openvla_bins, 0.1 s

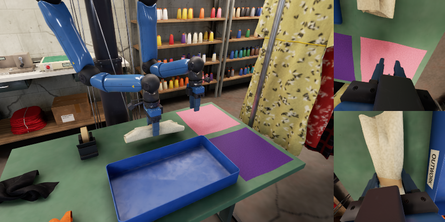R -64 83 848, 1 87 49, 42 45 -79, 59. L 145 -19 965, 3 90 44, -41 -39 82, 30. Base. Camera 548, -1 -87 -49

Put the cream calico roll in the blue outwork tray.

129 125 121 128 128 128 156 128 128 128 128 128 128 81 128 128 128
